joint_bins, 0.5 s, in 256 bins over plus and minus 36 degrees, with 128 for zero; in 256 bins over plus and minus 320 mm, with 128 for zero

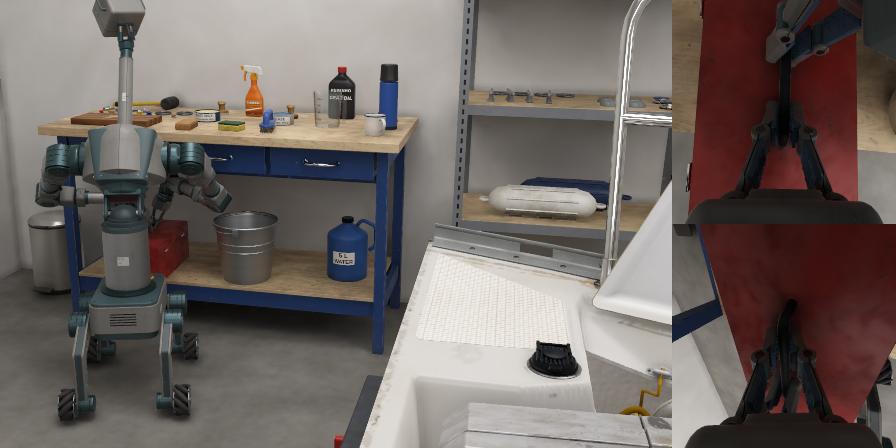R joints 76 18 -54 81 -124 79 59, 637 -21 206, 10 37 -93, -21 -90 -38, 11. L joints 84 26 -90 111 -162 73 81, 565 -4 206, 58 -20 -79, -23 -97 8, 11. Torso joints 33. Base. Camera -2764 -465 1209, 95 -10 -29, -10 -99 1

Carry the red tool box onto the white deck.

128 129 128 130 128 129 129 0 128 128 128 129 127 129 128 1 128 126 128 128
